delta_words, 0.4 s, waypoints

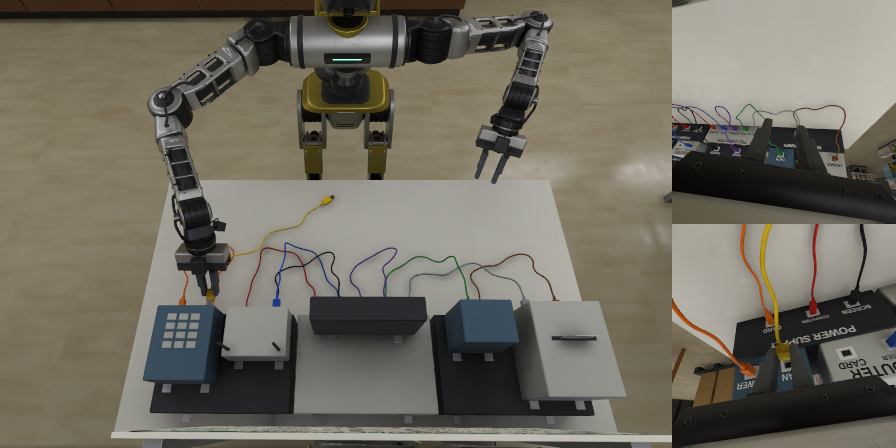R -315 930 279, 0 82 -57, 100 -1 -1, 17. L 387 887 574, -20 80 -56, 94 -1 -35, 33. Base. Camera 1864, -1 90 44, 100 1 0

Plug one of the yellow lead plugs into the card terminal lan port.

R up 3 near 8 tipleft 1 close 17 B500500500
